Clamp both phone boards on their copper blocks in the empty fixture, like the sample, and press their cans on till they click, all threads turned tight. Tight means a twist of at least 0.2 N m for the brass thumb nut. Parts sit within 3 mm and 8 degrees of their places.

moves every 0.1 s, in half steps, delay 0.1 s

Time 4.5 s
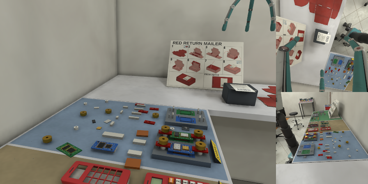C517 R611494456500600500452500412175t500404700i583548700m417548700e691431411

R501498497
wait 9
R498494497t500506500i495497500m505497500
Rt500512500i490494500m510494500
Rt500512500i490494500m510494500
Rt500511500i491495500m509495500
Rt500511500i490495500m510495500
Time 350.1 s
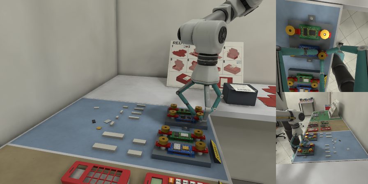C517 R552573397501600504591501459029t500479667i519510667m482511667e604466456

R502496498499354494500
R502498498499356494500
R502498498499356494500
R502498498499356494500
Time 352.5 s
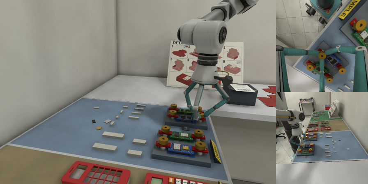C517 R552573397501600504402500522020t500484667i515508666m486508666e602464456

R499496496503636505500i495497498m504498498
R499498496503638505500t500505498i494497498m505497498
R499498496503638505500t500506497i493497497m506497497
R500498498501638506500
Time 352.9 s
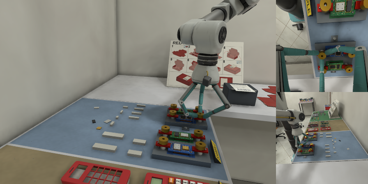C517 R552573397501600504446497584019t500484666i514508667m486508667e603465456

R500496498501638506500
R500496498501638506500t500505498i494496497
R500498498501636506500
R500498498503636505500
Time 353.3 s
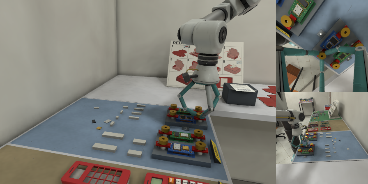C517 R552573397501600504522496598019t500484666i514508667m486508667e603465456

R500498498503636505500
R500498498501638504500
R500498498501638506500
R502498500501638506500
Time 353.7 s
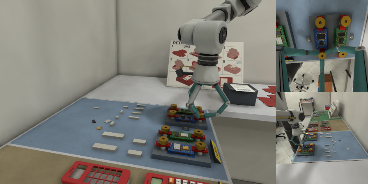C517 R552573397501600504578497562019t500484666i514508667m486508666e604466456

R502498500501638506500e502490500
R502498500501638506500
R502498500501638504500i493496495
R502498500501638504500
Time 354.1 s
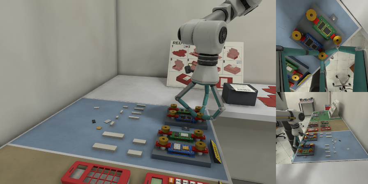C517 R552573397500600504598501479019t500484667i515508667m486509666e604466456

R502498498501636504500
R502498498503636505500
R502498498503636505500
R503498497503638505500
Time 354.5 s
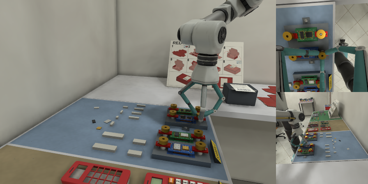C517 R551573397501600505554503416019t500484667i515508667m487509666e605467455

R503498497501638506500
R503498497501636506500
R502498498501628504500
R502498498501612504500
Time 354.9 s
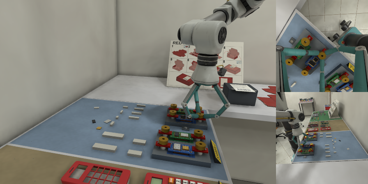C517 R552573397501600504489505401019t500484667i515508667m486508666e605468455

R502498498500576502500
R502496498500540502500t500503498i495498497m503497499
hold
hold
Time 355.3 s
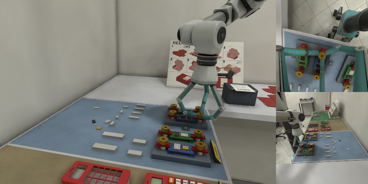C517 R552573397501600504449504414020t500484667i515508667m486508666e606468455

R501498496t500503499m503498499
hold
R501498496500498500500t500502499i497499498m502499499
R501496496500492500500t500500499i500500501m501500500
R501496496500466498500t500499500i501501500m499501500
R502496498500422498500t500498500i502501500m498501500
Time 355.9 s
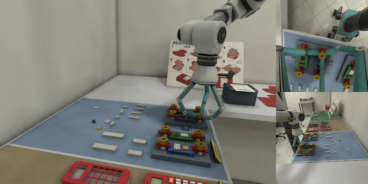C517 R552573397501600504450504414021t500483667i515508667m486508667e606468455

R502496498499386496500t500498500
R502496498499364496500t500497500i503501500m498501500
R502498498499358494500i502501500
R502498498499356494500i501501500m498501500
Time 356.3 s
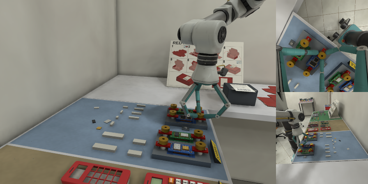C517 R552573397501600504501504400026t500481667i517509667m484509667e606468455

R502498498499356494500e495484503
R502498498499356496500
R502498498499354496500
R502498498499354496500i500500501m500501501
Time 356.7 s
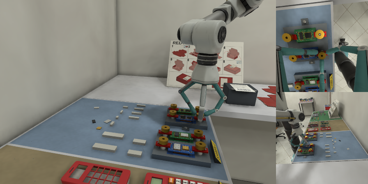C517 R552573397501600504581502441029t500479667i518510667m482510667e604466456

R502498498499354494500
R502498498499356494500t500499500
R502498498499356494500
R501498496499356494500
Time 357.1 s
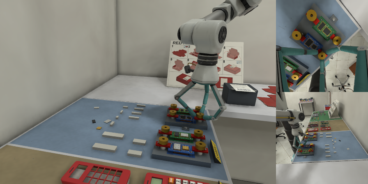C517 R552573397501600504600499509029t500479667i518510668m482511668e604466456

R500496498499354494500
R501498496499354494500
R502498498499354494500
R502498498497356495500
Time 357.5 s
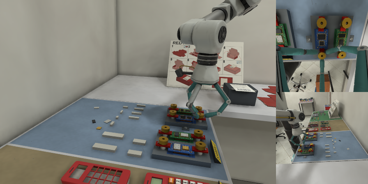C517 R552573397501600504552496586030t500478667i518510668m482511668e603466456

R502498498497356495500
R502498498499356494500
R502498498499354494500
R502498498499354494500
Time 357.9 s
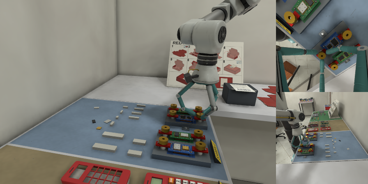C517 R552573397501600504482496598030t500478667i518510668m482511668e603465456

R502498498499354494500
R502498498499356494500
R502498498499356494500
R500498498499356494500
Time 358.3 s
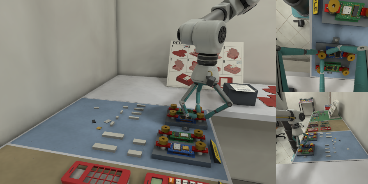C517 R552573397501600504410499544030t500478667i518510668m482511668e603465456

R502498498499370494500t500505500i496498500m504497500
R501498496499396496500t500505498i493496497m506496497
R501498496500444498500t500501500i498499500m501499500
R502498498500498500500t500501500i499499500m501499500
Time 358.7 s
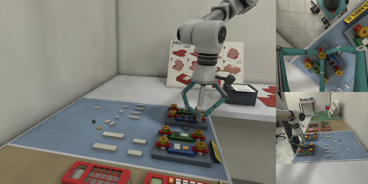C517 R552573397501600504402502481023t500482667i515509667m485509667e602465456

R502496498500550502500t500504499i496497498m504498498
R502498498501592504500t500508496i492495495m509495495e500488502
R502498498501618506500t500508496i491495495m509495495
R502498498501630506500t500505497i493497496m506496497
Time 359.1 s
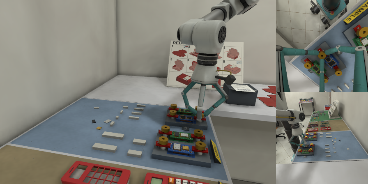C517 R552573397501600504400501503020t500483666i515508667m486508666e602464456

R502496498501634506500t500504498i494498497m505497498
R502496498501636506500t500503499i495498498m504498499
R500496498501638506500t500502499m503498499
R500498498501638506500i496499498
